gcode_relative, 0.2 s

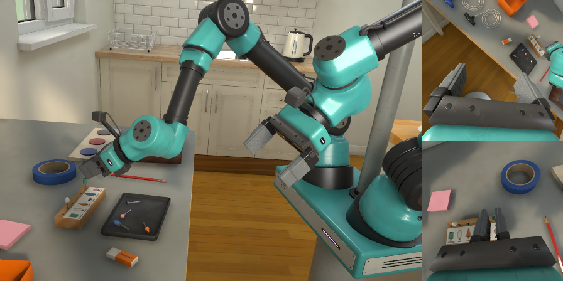R 753 -59 82, 77 -31 -56, -37 -93 0, 13. L 429 259 236, 71 6 -70, 26 -95 19, 94. Camera 714 824 509, -27 -89 -37, -96 26 7

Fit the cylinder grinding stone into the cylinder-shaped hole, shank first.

T1 G91 G1 X1.1 Y-0.5 Z-2.0
